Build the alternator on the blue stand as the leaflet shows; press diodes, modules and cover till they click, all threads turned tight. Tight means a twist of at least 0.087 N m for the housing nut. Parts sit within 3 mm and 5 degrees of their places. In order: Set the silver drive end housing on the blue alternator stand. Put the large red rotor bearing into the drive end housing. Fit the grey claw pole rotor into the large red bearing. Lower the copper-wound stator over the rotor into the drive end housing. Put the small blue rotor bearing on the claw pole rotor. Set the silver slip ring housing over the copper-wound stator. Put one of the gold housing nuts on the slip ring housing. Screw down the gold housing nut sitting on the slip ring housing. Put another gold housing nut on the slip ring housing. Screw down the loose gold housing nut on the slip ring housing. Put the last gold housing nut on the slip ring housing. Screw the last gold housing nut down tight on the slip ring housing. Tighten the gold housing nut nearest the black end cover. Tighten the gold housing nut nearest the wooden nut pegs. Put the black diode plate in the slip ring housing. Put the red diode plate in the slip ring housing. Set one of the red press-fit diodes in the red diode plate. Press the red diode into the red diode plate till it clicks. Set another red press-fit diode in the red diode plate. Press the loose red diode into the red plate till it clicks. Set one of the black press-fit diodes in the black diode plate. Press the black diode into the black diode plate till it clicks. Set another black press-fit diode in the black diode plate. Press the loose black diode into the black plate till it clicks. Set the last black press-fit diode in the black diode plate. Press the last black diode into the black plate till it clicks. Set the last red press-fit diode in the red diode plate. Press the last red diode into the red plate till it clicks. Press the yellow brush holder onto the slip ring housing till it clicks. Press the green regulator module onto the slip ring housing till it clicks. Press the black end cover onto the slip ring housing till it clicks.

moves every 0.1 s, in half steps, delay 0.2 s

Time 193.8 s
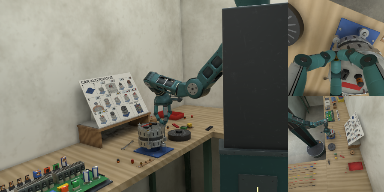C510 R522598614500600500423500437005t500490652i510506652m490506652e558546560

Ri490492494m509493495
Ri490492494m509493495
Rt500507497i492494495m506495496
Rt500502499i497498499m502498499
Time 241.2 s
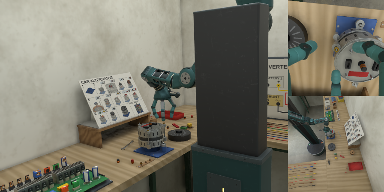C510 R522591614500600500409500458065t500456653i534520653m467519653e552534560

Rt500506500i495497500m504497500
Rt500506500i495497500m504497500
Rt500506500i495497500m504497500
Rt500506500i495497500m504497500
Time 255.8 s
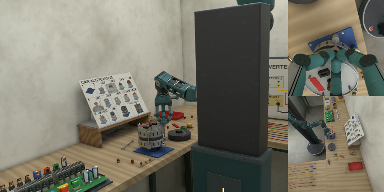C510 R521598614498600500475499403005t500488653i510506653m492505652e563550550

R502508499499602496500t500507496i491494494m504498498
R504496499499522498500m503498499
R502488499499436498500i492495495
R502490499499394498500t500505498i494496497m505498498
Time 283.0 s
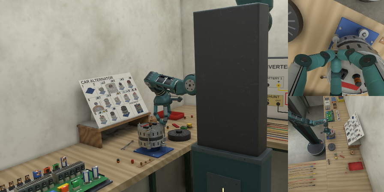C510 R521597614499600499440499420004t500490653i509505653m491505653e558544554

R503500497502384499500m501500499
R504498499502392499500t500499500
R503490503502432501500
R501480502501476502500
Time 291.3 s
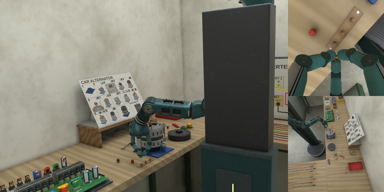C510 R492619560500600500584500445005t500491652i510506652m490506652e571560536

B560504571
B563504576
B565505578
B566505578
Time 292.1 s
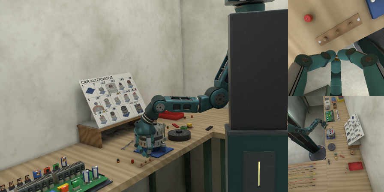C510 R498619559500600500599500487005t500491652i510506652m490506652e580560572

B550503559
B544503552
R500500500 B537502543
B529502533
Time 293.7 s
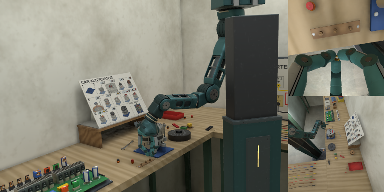C510 R501619560500600500599500517005t500491652i510506652m490506652e577560595

R484430533500514500500
R476422556500524500500
R470426579500534500500
R468440596502540499500
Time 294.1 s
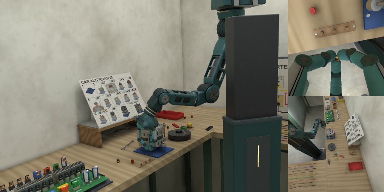C510 R499608565500600500600500509005t500491652i510506652m490506652e575560596

R469454606502544499500
R472464609500546500500
R478472612500548500500
R483478614502548499500
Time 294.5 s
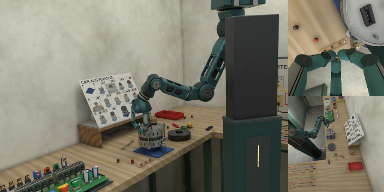C510 R492596586500600500598500478005t500491652i510506652m490506652e569558602

R491482610502546499500
R496488601502540499500
R500494577502530499500
R501496549502520499500
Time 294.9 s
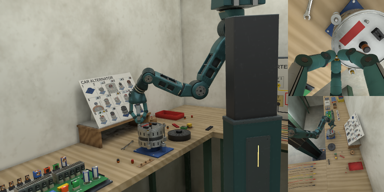C510 R489591611500600500584500446005t500491652i510506652m490506652e565556609

R500498523502510499500
R500500506
hold
hold
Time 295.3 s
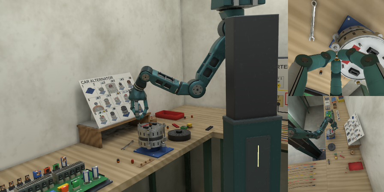C510 R489590620500600500576500435005t500491652i510506652m490506652e564556611

R500500500500500500500
R500502500
R500512500
R500522500
R498526501498500501500
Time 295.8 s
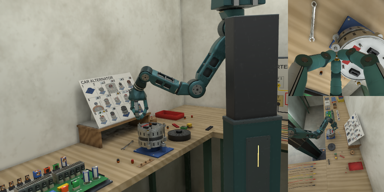C510 R489591620500600500576500435005t500491652i510506652m490506652e564556611

R498522501
R500514500
hold
R500500500t500508496
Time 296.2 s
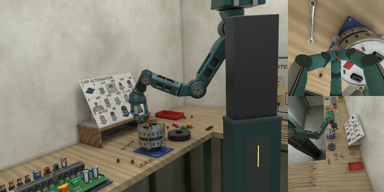C510 R488596620500600500576500435005t500491652i510506652m490506652e565556611

hold
hold
R501504502
R501506502
R501506502
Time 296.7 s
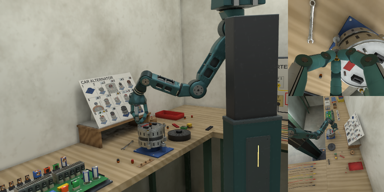C510 R488596620500600500576500435005t500491652i510506652m490506652e566556611

hold
R498502501
hold
R499502498
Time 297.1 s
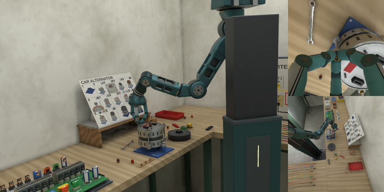C510 R488597620500600499576500435005t500491652i510506652m490506652e566556611

hold
R502502499
hold
R501500502
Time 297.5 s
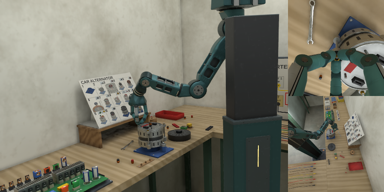C510 R488598620500600500576500435005t500491652i510506652m490506652e566557611

hold
hold
R500502500
hold
hold
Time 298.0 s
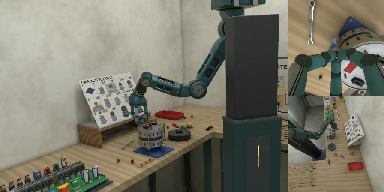C510 R488598620500600500576500435005t500491652i510506652m490506652e566557611

Rt500504498i494497497m506497497
Rt500501500i499500500m500500501
Rt500499500i501500500m499501500
Rt500498500i501501500m498501500
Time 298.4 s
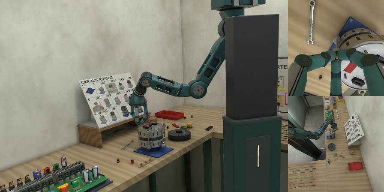C510 R488598620500600499576500435006t500490653i511506652m490506652e566557611

Rt500498499i502501499m498501499
Rt500497499i502501499m498501499
Rt500497500i503502500m497502500
Rt500497500i502501500m498501500
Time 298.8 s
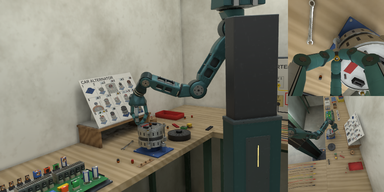C510 R488598620500600500576500435011t500487652i513507652m488507652e566557611

R500494500t500498500i500500501
R500486500
R500480500t500499500
R500480500
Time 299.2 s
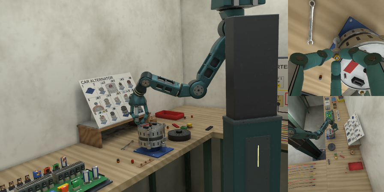C510 R488597620500600500576500435015t500485652i514508653m486508652e566556611

R500484500
hold
hold
Ri501500500
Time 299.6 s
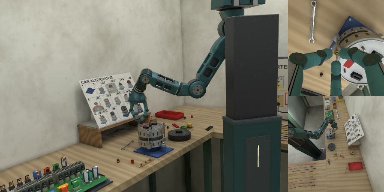C510 R488594620500600500576500435015t500484652i514508653m486508652e565556611

hold
R500502500500490500500t500505500i495497500m504498500
R502506499500472500500i495497500
R502508499500462500500
R502508499500460500500t500502499i496498498m503498499
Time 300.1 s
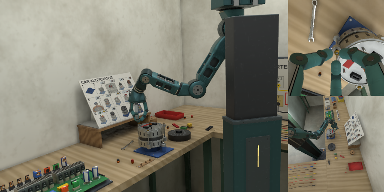C510 R488594620500600500582500443010t500487652i511506653m488507652e566557612

R502506499500470500500t500510495i487492492m512493493
R500502500500486500500t500501499i497498498m502499499
Rt500507497i491495495m508495495
R500500500t500500501i498499499m501500500
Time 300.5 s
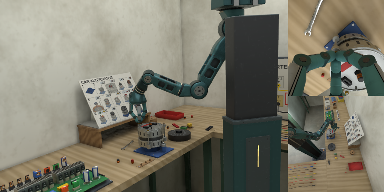C510 R489595620500600500592500462000t500492651i506504651m493504650e568558613

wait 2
Rt500499501i502501502m499501502
hold
Ri502501501
R500506500
R500520500
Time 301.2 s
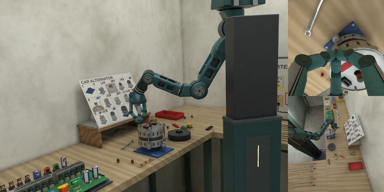C510 R489595620500600500592500462004t500490653i508505653m491505653e568558613

R502524499500524500500
R504518499500572500500
R502514499499606498500m502499499
R500510500501616498500t500502499i497498499
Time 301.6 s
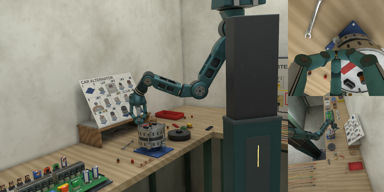C510 R489598620500600499581500441007t500488653i511506653m490506653e567557612

R499508498501618498500
R498506494500618500500m505497498
R499500490500566500500m508495497
R498488486501474498500m510494496
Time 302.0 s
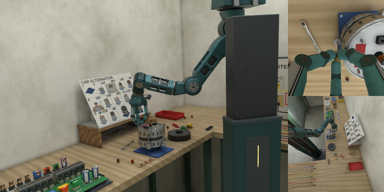C510 R489598622499600499508499400010t500490653i511506654m485509655e555549609

R496484485499410498500i496498498m511494495
R501486487500386500500m511493495
R506494498501384502500
R504500505499384502500i499500499m499500500
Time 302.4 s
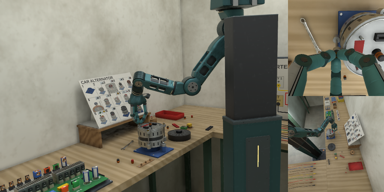C510 R488596619501600500553499415002t500490652i508505652m493504651e561554609

R500508508499410502500i501500500m498501501
R497518505501458502500m498501501
R498520501500516500500m499501501
R502522499499572498500
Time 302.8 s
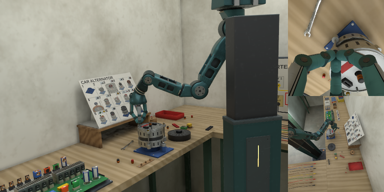C510 R489596620499600500592501462003t500490652i508505652m492504652e568558613

R503520503501606496500m498501502
R501520504501618496500m497502503
R501518504501620496500m496502503
R502516506501620498500m495503504
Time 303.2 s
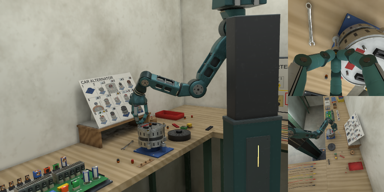C510 R488597619499600499550500413003t500489653i509505653m494503650e561554609

R504508505503568497500i499499500
R503496503503476497500m494504505
R503492503501410498500
R503494503500386500500t500501500
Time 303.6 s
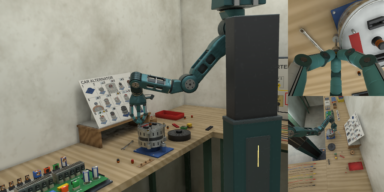C510 R488596620500600499513499401005t500490653i509505653m491505653e556550608

R504496501500384500500m502499499
R502500501502384499500m503498498
R501508502502410501500
R499518502501456502500t500499500
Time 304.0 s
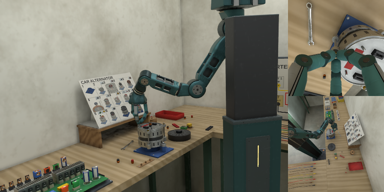C510 R489596620501600500584499445004t500491653i509505653m490506654e566557612

R498520501498516501500
R502518501499572498500
R502514501499606498500m502499499
R501512502501618498500t500502499m502499499
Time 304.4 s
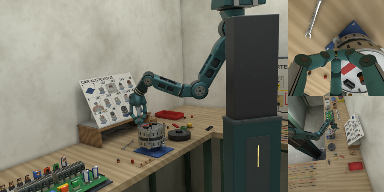C510 R489598620500600499581500442007t500488653i510506653m490506653e567557612

R500510500501620498500i498499499
R501506496499620498500m505497498
R500500492502570499500m508495497
R498488486502476499500m510494496
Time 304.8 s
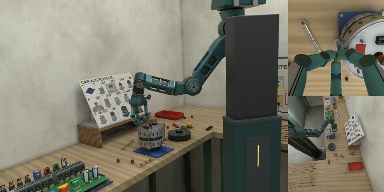C510 R489598622499600499509499400010t500490652i510506654m485509655e556549609

R498484484502410499500i497498498m511493495
R501486487500388500500m512493494
R506494500500386500500m505497497
R504500507500386500500i499500500m499500501
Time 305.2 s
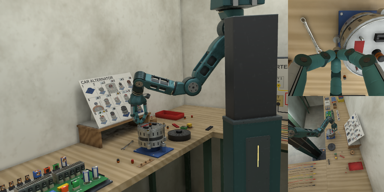C510 R488596619500600499553499415002t500490652i508505652m494504651e562554609

R500502508501410502500i501500500m498501501
R497502505501456502500m498501501
hold
hold
